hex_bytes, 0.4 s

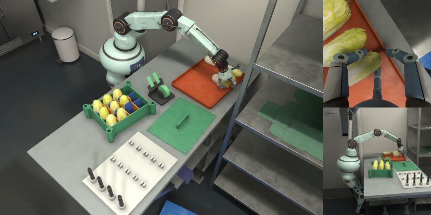R 435 1114 1214, 39 91 11, -22 21 -95, 50, tips 0 -34 147, 26 15 146, -29 18 147. Base. Camera 1152, 0 74 67, 100 -1 0

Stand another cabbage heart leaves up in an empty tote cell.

7E17C370970171F7D3C28800800800800800800800800800800800800
